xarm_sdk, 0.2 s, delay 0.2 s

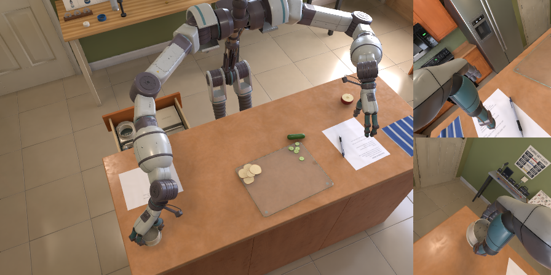R 803 -747 300, -1 0 -100, 25 -97 0, 69, tips 20 12 153, 30 101 154, 6 101 154. L 703 343 376, 17 -5 -99, -95 25 -17, 119, tips 21 14 152, 30 -130 153, 6 -130 155. Base. Camera 1427 -676 1681, -58 19 -79, 37 93 -5
right.set_servo_cartesian([802.5, -747.4, 300.2, -180.0, 0.6, 14.5])
right.set_gripper_position(490)
right.move_thumb(19.9, 12.3, 153.1)
right.move_index(29.8, 101.3, 154.4)
right.move_middle(5.6, 101.2, 154.4)
left.set_servo_cartesian([703.3, 342.8, 375.9, -170.1, -0.2, -104.9])
left.set_gripper_position(850)
left.move_thumb(20.9, 13.8, 151.7)
left.move_index(29.8, -129.6, 153.2)
left.move_middle(5.7, -130.3, 154.5)
base.move(0.0, 0.0, 0.0)

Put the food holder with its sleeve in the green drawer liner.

right.set_servo_cartesian([801.8, -747.7, 300.2, -180.0, 0.6, 14.5])
right.set_gripper_position(385)
right.move_thumb(21.9, 31.3, 151.1)
right.move_index(29.5, 90.4, 153.4)
right.move_middle(5.9, 93.2, 153.2)
left.set_servo_cartesian([702.8, 342.5, 376.4, -170.1, -0.2, -104.9])
left.move_thumb(21.0, 13.8, 151.7)
left.move_index(29.9, -129.8, 153.1)
left.move_middle(5.5, -130.4, 154.8)
base.move(-24.4, -3.3, -7.0)
